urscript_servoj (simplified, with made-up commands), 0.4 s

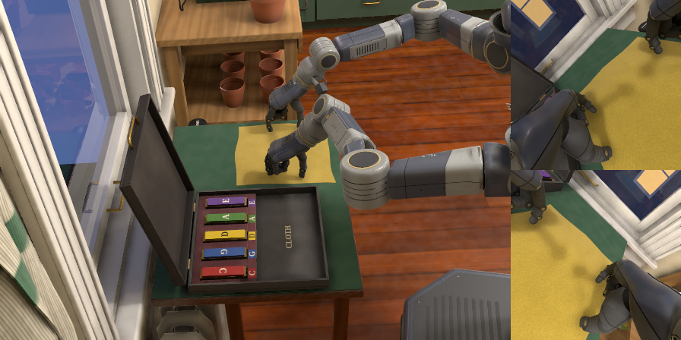R joints 49 78 -93 73 74 -47 9, 627 -250 15, 0 0 -100, 95 32 0, 44, tips 15 6 125, 15 87 125, 6 43 74, -10 41 66, -21 39 60. L joints 1 82 -98 66 48 -69 79, 591 -58 15, 0 0 -100, -100 -4 0, 44, tips 15 -6 125, 15 -87 125, 6 -44 75, -10 -40 67, -21 -39 60. Torso joints 436. Base. Camera 356 1140 1092, 19 -73 -66, -98 -20 -6
right: servoj([0.8489, 1.3561, -1.6276, 1.2691, 1.2841, -0.8127, 0.1566])
right: rq_move(137)
right: set_thumb([0.015, 0.006, 0.125])
right: set_index([0.015, 0.087, 0.125])
right: set_middle([0.006, 0.043, 0.074])
right: set_ring([-0.010, 0.041, 0.066])
right: set_little([-0.021, 0.039, 0.060])
left: servoj([0.0108, 1.4269, -1.7113, 1.1601, 0.8462, -1.2021, 1.3853])
left: rq_move(137)
left: set_thumb([0.015, -0.006, 0.125])
left: set_index([0.015, -0.087, 0.125])
left: set_middle([0.006, -0.044, 0.075])
left: set_ring([-0.010, -0.040, 0.067])
left: set_little([-0.021, -0.039, 0.060])
set_torso([0.436])
set_base([0.000, 0.000, 0.0000])

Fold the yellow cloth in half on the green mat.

right: servoj([0.8475, 1.3513, -1.6287, 1.2652, 1.2820, -0.8096, 0.1545])
right: rq_move(138)
right: set_little([-0.021, 0.039, 0.059])
left: servoj([0.0099, 1.4263, -1.7109, 1.1570, 0.8463, -1.2008, 1.3835])
left: rq_move(138)
left: set_thumb([0.015, -0.006, 0.124])
left: set_little([-0.020, -0.039, 0.059])
set_base([0.000, 0.000, 0.0001])
